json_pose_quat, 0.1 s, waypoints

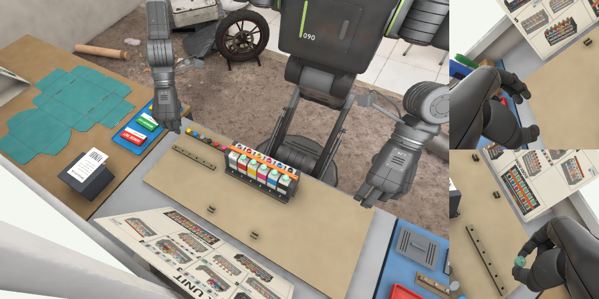R 464 -279 153, 0 0 -100, 85 53 0, 5, tips 15 32 124, 16 59 126, 6 45 64, -10 42 58, -22 41 52. L 420 256 204, 0 0 -100, -100 1 0, 40, tips 15 -19 124, 24 -74 125, 6 -74 125, -10 -41 66, -22 -39 59. Base. Camera 787 155 772, -44 -35 -83, -53 84 -8
{"right": {"position": [0.464, -0.279, 0.153], "rotation": [0.000, -0.485, -0.874, -0.002], "gripper": 0.005, "thumb": [0.015, 0.032, 0.124], "index": [0.016, 0.059, 0.126], "middle": [0.006, 0.045, 0.064], "ring": [-0.010, 0.042, 0.058], "little": [-0.022, 0.041, 0.052]}, "left": {"position": [0.420, 0.256, 0.204], "rotation": [0.001, 0.704, -0.710, -0.002], "gripper": 0.040, "thumb": [0.015, -0.019, 0.124], "index": [0.024, -0.074, 0.125], "middle": [0.006, -0.074, 0.125], "ring": [-0.010, -0.041, 0.066], "little": [-0.022, -0.039, 0.059]}, "base": [0.000, 0.000, 0.000]}

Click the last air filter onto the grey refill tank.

{"right": {"position": [0.452, -0.204, 0.153], "rotation": [0.000, -0.291, -0.957, -0.001], "gripper": 0.000, "thumb": [0.016, 0.040, 0.122], "index": [0.016, 0.051, 0.124], "little": [-0.021, 0.041, 0.052]}, "left": {"rotation": [-0.002, 0.705, -0.709, -0.001], "ring": [-0.010, -0.041, 0.065], "little": [-0.021, -0.040, 0.060]}}
